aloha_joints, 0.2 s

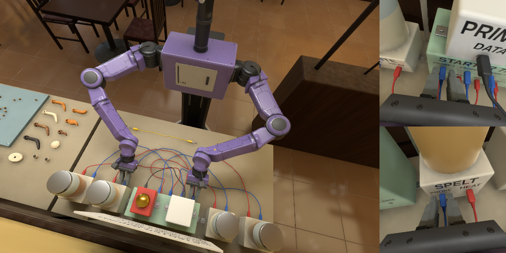R joints 86 50 65 99 -136 -52 -82, 632 -242 58, 71 -1 -70, -1 -100 0, 21. L joints 87 35 74 98 -123 -70 -77, 635 113 113, 71 -1 -71, -1 -100 0, 21. Torso joints 819. Base. Camera 745 72 993, -47 -6 -88, -21 98 5
[1.513, 0.609, 1.295, 1.710, -2.155, -1.222, -1.340, 0.22, 1.509, 0.879, 1.138, 1.729, -2.367, -0.912, -1.434, 0.22, 0.819, 0.000, 0.000, 0.000]

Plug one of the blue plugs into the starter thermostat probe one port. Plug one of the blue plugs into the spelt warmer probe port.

[1.518, 0.613, 1.296, 1.722, -2.145, -1.232, -1.337, 0.29, 1.514, 0.886, 1.138, 1.741, -2.360, -0.919, -1.438, 0.29, 0.819, 0.000, 0.000, 0.000]
